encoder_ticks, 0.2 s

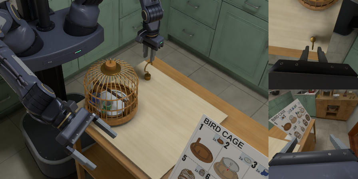R joints 15 62 32 40 -12 32 -44, 827 -188 314, 75 43 -50, 50 -87 0, 110. L joints 5 26 -9 113 -25 40 -70, 407 297 144, 0 0 -100, -97 -25 0, 28. Torso joints 575. Base. Camera 1328 -454 1115, -57 42 -71, 57 82 3
2213,2750,2415,2508,1916,2417,1552,110,2106,2339,1946,3334,1763,2498,1256,28,575,0,0,2048

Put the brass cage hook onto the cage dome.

2213,2750,2415,2507,1916,2418,1552,110,2112,2368,1941,3335,1757,2466,1261,28,575,0,0,2048
